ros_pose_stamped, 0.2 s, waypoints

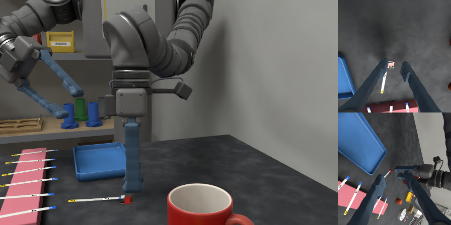R 554 -97 160, 30 74 -60, 12 60 80, 43. L 691 47 45, 10 0 -100, 99 5 10, 29. Camera 1211 85 278, -98 5 -21, 5 100 0
right_pose: {position: {x: 0.5540, y: -0.0972, z: 0.1601}, orientation: {x: 0.119, y: 0.886, z: 0.434, w: 0.109}}
right_gripper: {position: 0.0431}
left_pose: {position: {x: 0.6913, y: 0.0471, z: 0.0447}, orientation: {x: 0.690, y: 0.723, z: 0.035, w: 0.034}}
left_gripper: {position: 0.0293}

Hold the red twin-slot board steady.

left_pose: {position: {x: 0.6809, y: 0.0522, z: 0.0449}, orientation: {x: 0.687, y: 0.727, z: 0.003, w: 0.003}}
